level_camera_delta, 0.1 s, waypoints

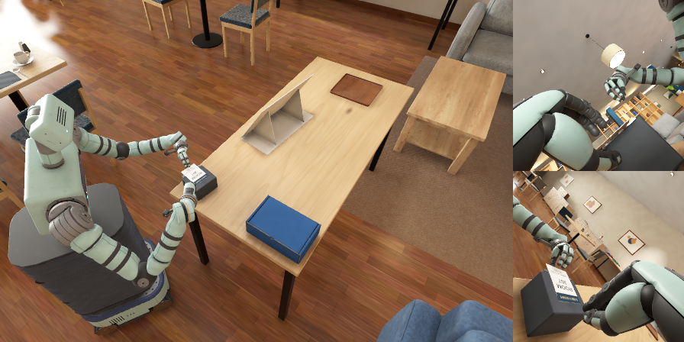R -267 1031 773, 1 88 47, 2 -47 88, 0, tips 12 33 104, 18 40 105, 4 41 105. L -337 1118 993, 38 47 -80, -20 88 42, 30, tips 13 -18 104, 18 -61 105, 3 -60 105. Base. Camera 1195, 0 76 65, 100 1 0

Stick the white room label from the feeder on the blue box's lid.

R500500500500499500501t501503499i500500500m500500500 L510501490501500500499t500500501i500500500m500499500 B500501500
